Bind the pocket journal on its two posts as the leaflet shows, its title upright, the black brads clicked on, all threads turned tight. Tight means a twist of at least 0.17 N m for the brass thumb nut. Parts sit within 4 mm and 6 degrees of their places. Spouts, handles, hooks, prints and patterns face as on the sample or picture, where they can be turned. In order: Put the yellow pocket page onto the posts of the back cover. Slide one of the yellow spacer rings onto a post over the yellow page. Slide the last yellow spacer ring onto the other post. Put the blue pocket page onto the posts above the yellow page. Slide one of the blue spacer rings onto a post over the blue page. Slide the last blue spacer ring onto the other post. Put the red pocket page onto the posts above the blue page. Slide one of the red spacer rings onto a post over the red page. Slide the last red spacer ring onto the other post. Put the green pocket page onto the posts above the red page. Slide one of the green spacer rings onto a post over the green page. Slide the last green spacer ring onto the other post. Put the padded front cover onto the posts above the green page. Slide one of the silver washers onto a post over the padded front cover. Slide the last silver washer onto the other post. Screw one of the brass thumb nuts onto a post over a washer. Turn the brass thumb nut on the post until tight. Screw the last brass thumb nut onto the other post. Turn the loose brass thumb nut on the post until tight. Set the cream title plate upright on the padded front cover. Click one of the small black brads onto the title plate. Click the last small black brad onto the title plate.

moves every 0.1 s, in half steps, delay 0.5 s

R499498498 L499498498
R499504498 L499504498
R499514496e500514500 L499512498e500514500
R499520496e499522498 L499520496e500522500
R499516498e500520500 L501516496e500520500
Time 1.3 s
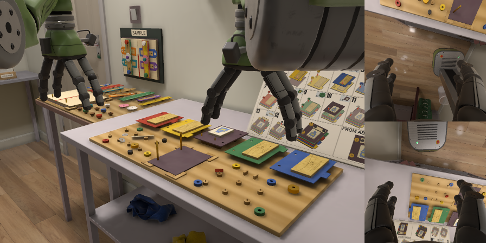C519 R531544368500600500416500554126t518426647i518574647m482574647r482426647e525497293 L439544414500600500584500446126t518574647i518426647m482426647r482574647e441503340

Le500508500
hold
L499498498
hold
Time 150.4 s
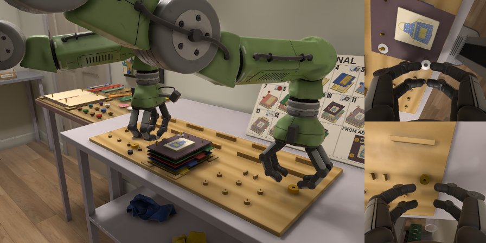C519 R560586389494600493579500439032t518476631i518524631m482524630r482477631e500507352 L481578436500600500452500412014t518516631i518486630m482490629r482511629e408513408

L499510498
L497512499
hold
hold
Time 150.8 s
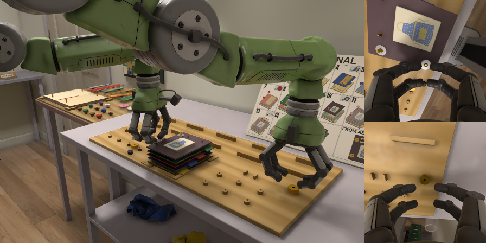C519 R560586389494600493579500439032t518476631i518524631m482524630r482477631e500507352 L481580436500600500452500412014t518516631i518486630m482490629r482511629e409514408

hold
hold
Lt500499499i500502500
L500498500t500500499i500501500
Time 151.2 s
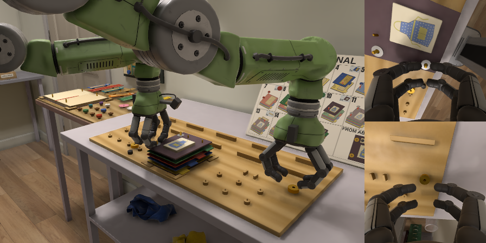C519 R560586389494600493579500439032t518476631i518524631m482524630r482477631e500507352 L481583436500600500452500412014t518516631i518486630m482490629r482511629e409515408

L500496500t500501500i500499500m500499500r500501500
L498494501500502500500t500502500i500498499m500498500r500502500
L492490506500508500500t500503500i500496499m500495500r500505500
L484488517501514502500t500508500i500491500m500489501r500511501
L473492535502526504500m500489501r500511501
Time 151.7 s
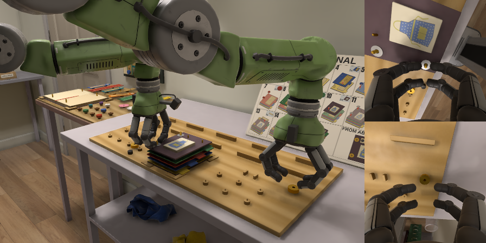C519 R560586389494600493579500439032t518476631i518524631m482524630r482477631e500507352 L481583436500600500452500412014t518516630i518486631m482490629r482511629e409515408

L463502549503538505500t500504500r500508501
L454510563505548504500
L449516570505552504500
L450518568507550505500
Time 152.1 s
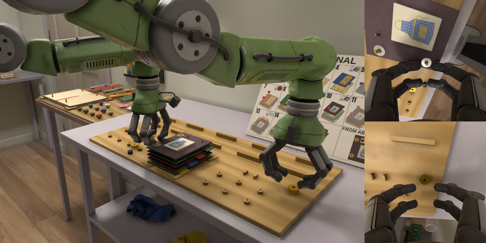C519 R560586389494600493579500439032t518476631i518524631m482524630r482477631e500507352 L480581437500600500449500414019t518518630i518483630m482486629r482514629e409514408

L457516559506546503500
L468512542506534503500
L478508527505524502500
L488504516
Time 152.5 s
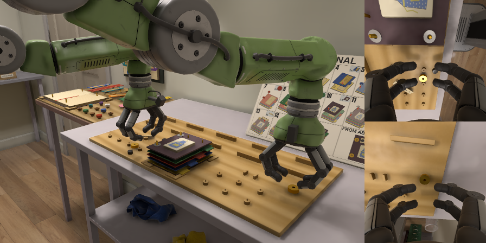C519 R560586389494600493579500439032t518476631i518524631m482524630r482477631e500507352 L472582448498600502426500432032t518524630i518476630m482477630r482523630e408515407

hold
hold
hold
L503508496500516500500
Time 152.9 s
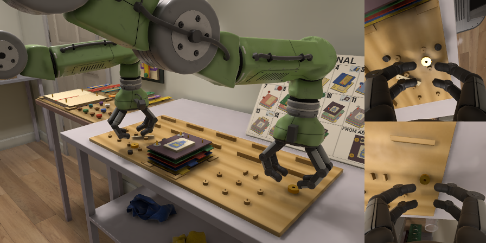C519 R560586389494600493579500439032t518476631i518524631m482524630r482477631e500507352 L464585460496600507410500456032t518524630i518476630m482477630r482523630e407518407

L504516495501528502500
L503520496503520501500
L499520498
L497520499
L500516500
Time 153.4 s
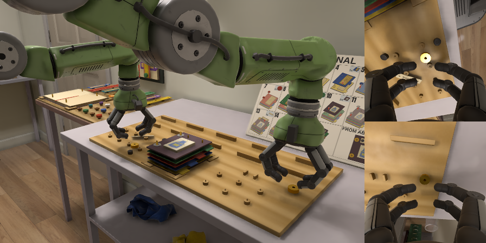C519 R560586389494600493579500439032t518476631i518524631m482524630r482477631e500507352 L463586461497600508409500459032t518524630i518476630m482477630r482523630e407518406

L500508500
hold
hold
hold
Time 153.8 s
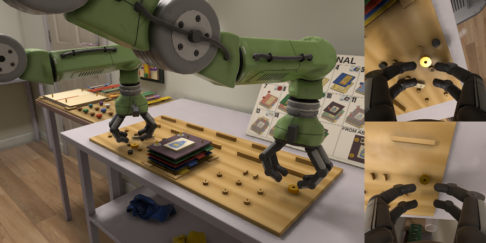C519 R560586389494600493579500439032t518476631i518524631m482524630r482477631e500507352 L464590461497600509404500472032t518524630i518476630m482477630r482523630e406519406

Lt500493500i500505500m500505500r500495500
L499500498i500510500r500490500
Li500505500r500495500
Lt500498500i500505500m500505500r500495500
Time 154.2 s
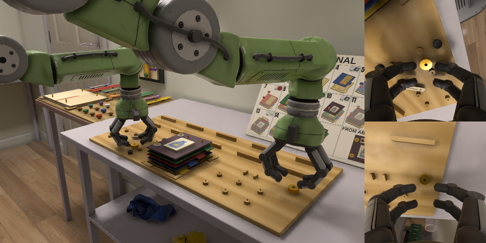C519 R560586389494600493579500439032t518476631i518524631m482524630r482477631e500507352 L464592461497600509404500472032t518524630i518476630m482477630r482523630e407520407

Lt500503500i500500499
L497500499t500502500i500501499m500501500r500499500
Lt500500499i500504498m500501499r500498499
Lt500497499i500505499m500502499r500497499
hold
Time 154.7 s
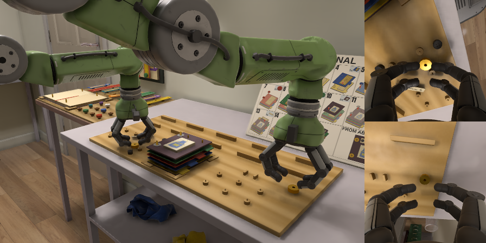C519 R559586389494600493579500439032t518476631i518524631m482524630r482477631e500507352 L464592461497600509404500471020t518518630i518482631m482481630r482517630e407520407

hold
L499498498m500501500
L499494498
L501486497500498500500
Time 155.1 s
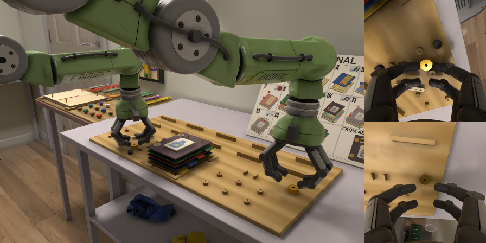C519 R560586389494600493579500439032t518476631i518524631m482524630r482477631e500507352 L464592461497600509404500471020t518519630i518484630m482484630r482514630e407520406

L502476495500490500500
L506470486500476500500
L510468476500458500500t500497499i500504499m500501500r500499500
L513468466500442500500
L517470459499432498500
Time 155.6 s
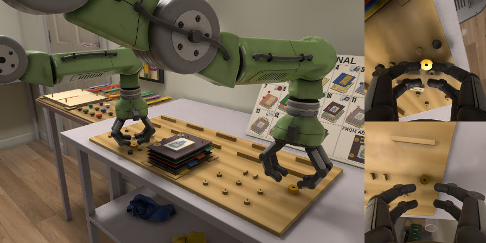C519 R559586389494600493579500439032t518476631i518524631m482524630r482477631e500507352 L464592461497600509404500471018t518519630i518485630m482486629r482512629e407520406

L518474457499426498500
L518476457498422501500e510486506
L519478458498420501500e511488508
L520480457500420500500
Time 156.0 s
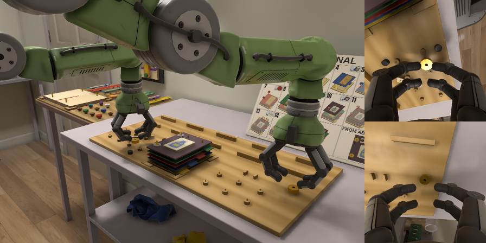C519 R560586389494600493579500439032t518476631i518524631m482524630r482477631e500507352 L465586458496600509410500455018t518519631i518485631m482486629r482512629e406518406

L519482456500422500500
L517482455499422498500
L518482457499422498500i500505497
L518484457500422500500
